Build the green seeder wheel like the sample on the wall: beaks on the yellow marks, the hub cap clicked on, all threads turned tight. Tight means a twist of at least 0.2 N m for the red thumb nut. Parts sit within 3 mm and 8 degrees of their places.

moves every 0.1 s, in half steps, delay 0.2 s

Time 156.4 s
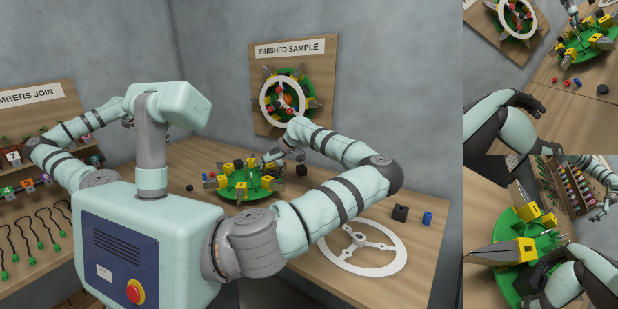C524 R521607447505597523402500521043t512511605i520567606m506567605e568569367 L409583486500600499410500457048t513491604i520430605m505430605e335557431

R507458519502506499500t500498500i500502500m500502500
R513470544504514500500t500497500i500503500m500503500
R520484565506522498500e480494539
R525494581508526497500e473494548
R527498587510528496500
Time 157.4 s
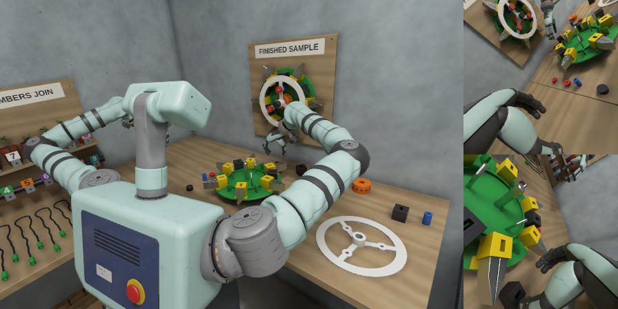C524 R530600476516595527413501550049t512508605i520570606m506570605e557567384 L409583486500600499410500456048t513491604i520430605m505430605e335557431

R504534502
R501518497
hold
hold
hold
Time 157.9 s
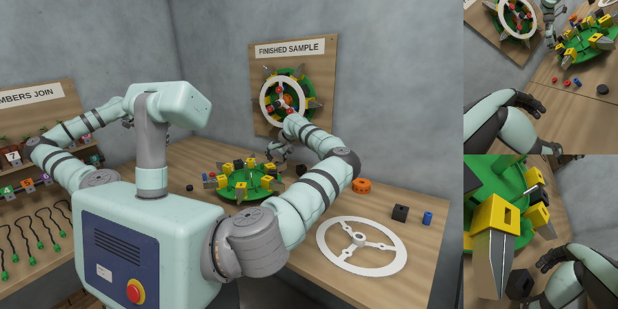C524 R532611482519594528416501555049t512508605i520570606m506570605e556572387 L409583486500600499410500457048t513491604i520430605m505430605e335557431

R501514497501500502500t500505500i500495500m500495500
R501528497e500514500
R501532497t500505500i500495500m500495500
R501526497t500504500i500495500m500495500
R500516496t500504500i500494500m500494500
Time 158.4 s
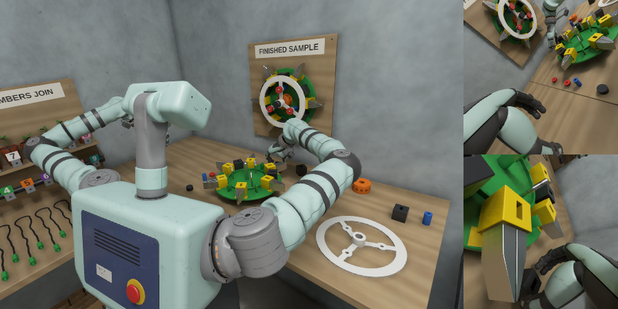C524 R532615482519594529416500555041t512512605i520566606m506566606e556574387 L409583486500600499410500456048t513491604i520430605m505430605e335557431

Rt500505500i500494500m500494500
Rt500505500i500494500m500494500
Rt500501500i500499500m500499500
Rt501511498i500495499m499495498
Rt502522494i499490497m499491496
Rt503529491i498487496m499487495
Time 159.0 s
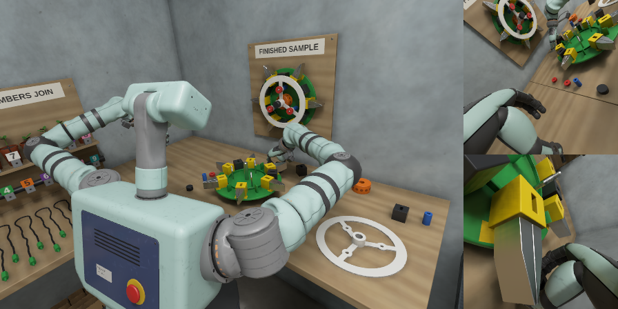C524 R531618482519594529416500555031t512515605i520559606m506559606e556576387 L409583486500600499410500456048t513491604i520430605m505430605e335557431

Ri498487496
Rt502528491i498485496m500486495
hold
hold
hold
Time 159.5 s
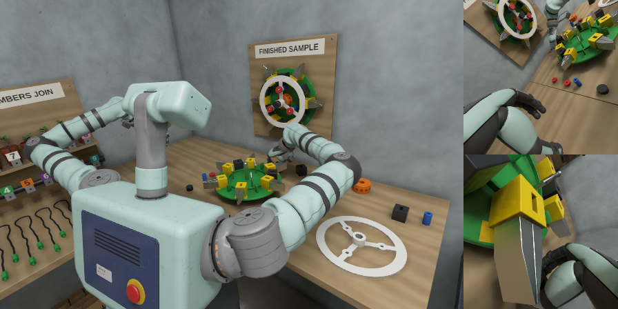C524 R531618482519594529416500555028t513518605i519558605m506559605e557576387 L409583486500600499410500457048t513491604i520430605m505430605e335557431

hold
hold
hold
R501478497
R501458497
R500436496
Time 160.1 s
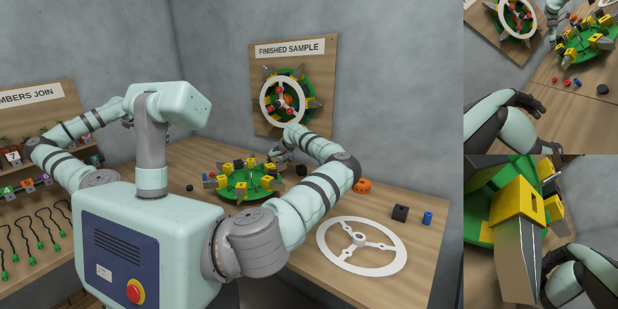C524 R531618482519594529416500555028t512518605i519558606m506558605e557576387 L409583486500600499410500456048t513491604i520430605m505430605e335557431

R497416495
R487410491
R476416484500496500500e488454503
R451434474500490500500
R428454465500486500500
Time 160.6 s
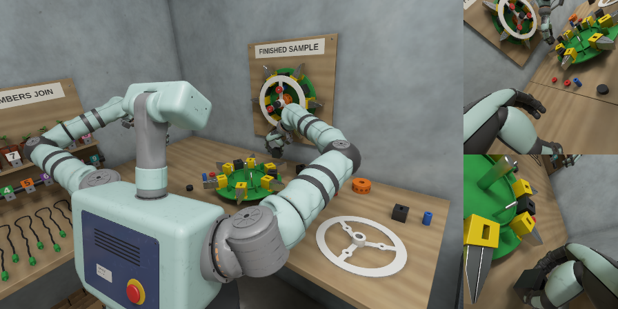C524 R529599481519594529416500554028t512518605i519558606m506558605e555568387 L409583486500600499410500456048t513491604i520430605m505430605e335557431

R415472459500486500500
R410484455501484502500
R410488455501484502500
R410490455498484501500
R408490456498482501500e484486512
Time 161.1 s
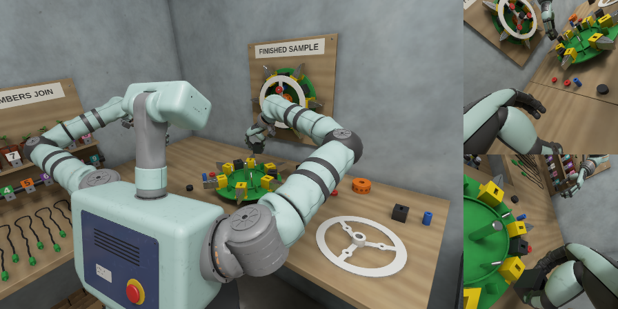C524 R508589471515594532410500543028t512518605i519558606m506558605e555559385 L409583486500600499410500457048t513491604i520430605m505430605e335557431

R408488456501482502500e479480516
R408490456500484500500
R412496458500484500500
R431518465499488503500
R453542475499492503500
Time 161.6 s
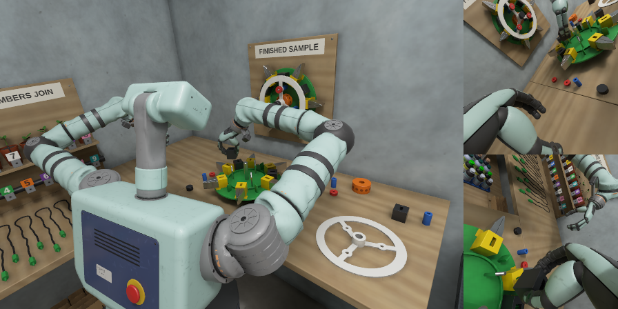C524 R483587460510594533404501528028t512518605i519558606m506558605e550554387 L409583486500600499410500456048t513491604i520430605m505430605e335557431

R477544486500494500500
R494534494
R500518496
R500504496
hold
